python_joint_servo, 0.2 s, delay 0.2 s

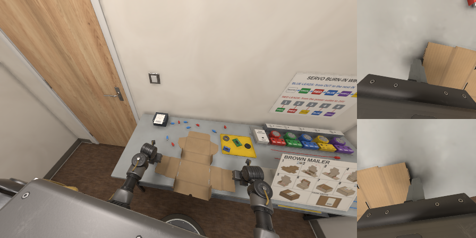R joints 4 2 4 87 -17 -80 10, 475 -278 824, 18 0 -98, 3 -100 0, 0. L joints 2 2 2 90 -13 -81 12, 458 274 823, 18 1 -98, 3 -100 0, 0. Torso joints 943. Base. Camera 130 21 1641, 68 18 -71, 26 -97 0
right.servo_j([0.072, 0.036, 0.075, 1.520, -0.288, -1.401, 0.182])
right.gripper.move(0.000)
left.servo_j([0.028, 0.039, 0.040, 1.569, -0.226, -1.415, 0.217])
left.gripper.move(0.000)
torso.move(0.943)
base.move(0.000, 0.000, 0.000)

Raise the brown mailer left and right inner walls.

right.servo_j([0.002, 0.054, 0.012, 1.625, -0.247, -1.322, 0.214])
left.servo_j([-0.036, 0.086, -0.055, 1.665, -0.192, -1.319, 0.293])
